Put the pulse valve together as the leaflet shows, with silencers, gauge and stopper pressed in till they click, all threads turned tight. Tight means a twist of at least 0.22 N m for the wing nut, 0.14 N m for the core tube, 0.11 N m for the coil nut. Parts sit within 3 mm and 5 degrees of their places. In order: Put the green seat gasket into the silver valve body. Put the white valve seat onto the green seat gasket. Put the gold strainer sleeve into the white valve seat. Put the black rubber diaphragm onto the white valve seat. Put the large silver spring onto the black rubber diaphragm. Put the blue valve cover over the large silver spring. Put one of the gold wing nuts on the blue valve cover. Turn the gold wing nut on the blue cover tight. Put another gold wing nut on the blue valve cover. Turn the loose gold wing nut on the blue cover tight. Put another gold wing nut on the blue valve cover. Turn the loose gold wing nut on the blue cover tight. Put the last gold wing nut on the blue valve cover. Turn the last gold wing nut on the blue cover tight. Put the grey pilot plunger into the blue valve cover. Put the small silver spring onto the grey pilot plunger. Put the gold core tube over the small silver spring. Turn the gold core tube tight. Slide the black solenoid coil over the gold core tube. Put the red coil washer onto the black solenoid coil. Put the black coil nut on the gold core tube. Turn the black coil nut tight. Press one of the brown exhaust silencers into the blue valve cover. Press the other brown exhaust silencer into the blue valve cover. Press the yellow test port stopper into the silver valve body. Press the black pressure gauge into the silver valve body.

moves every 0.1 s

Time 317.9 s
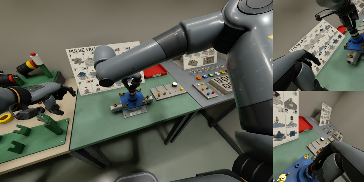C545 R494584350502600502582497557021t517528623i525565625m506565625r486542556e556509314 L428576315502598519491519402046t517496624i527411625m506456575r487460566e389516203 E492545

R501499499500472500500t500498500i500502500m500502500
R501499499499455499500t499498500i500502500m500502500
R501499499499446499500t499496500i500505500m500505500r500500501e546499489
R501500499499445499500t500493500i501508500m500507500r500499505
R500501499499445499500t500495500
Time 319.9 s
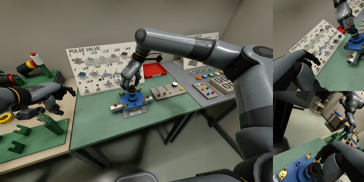C545 R494584349501600502426502432038t517520623i526574625m506574625r487540566e582534317 L428576315502598519491519402046t517496624i527411625m506456575r487460566e389516203 E492545

R502500499500498499500
R502500500
Rt500502501i500496500m500497500
R500501501t500508501i499491500m500491500
R501501501t500512500i499488500m500488500
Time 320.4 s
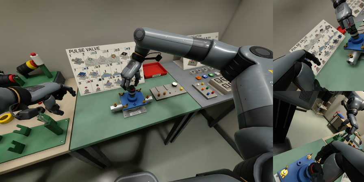C545 R494584349501600502428502431032t517522624i526571625m506571625r487540566e581534318 L428576315502598519491519402046t517496624i527411625m506456575r487460566e389516203 E492545

R502500500501500500500t500504499i500497499m500498499
Rt501510497i500495498m500496498r500500498e501496499
Rt502516495i499493497m500492496r500500497
Rt502520494i499490497m500489496
R500499499500501500500t502518495r500500497
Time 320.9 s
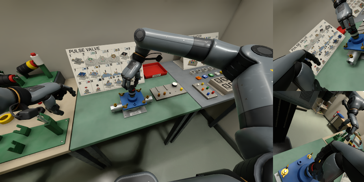C545 R495584349501600503428503431019t517529623i525564624m506566624r487540564e581534317 L428576315502598519491519402046t517496624i527411625m506456575r487460566e389516203 E492545

R500499499500502500500t501512497i500494499m500493498r500500497
R500499500500503500500
R500499500500504500500r500500497
R500500500500506500500
R500500500500510500500
